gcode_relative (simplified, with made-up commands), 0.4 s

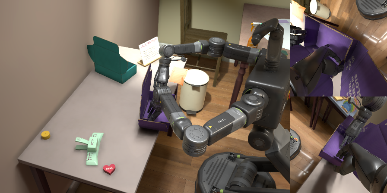R 534 137 883, 2 -4 -100, -35 94 -4, 32, tips 15 23 124, 21 70 125, 4 70 125, -12 71 121, -28 73 109. L 491 361 838, 32 49 -81, -13 87 48, 52, tips 20 -36 124, 20 -50 123, -1 -156 99, -13 -107 121, -28 -104 102. Base. Camera -34 1243 1861, 41 -65 -64, -84 -54 2

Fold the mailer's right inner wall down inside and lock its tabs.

T1 G91 G1 X2.3 Y-6.7 Z-8.8 A-0.3 B-0.6 C0.0 S32.1
T2 G91 G1 X0.0 Y0.0 Z0.0 A0.0 B0.0 C0.0 S37.3
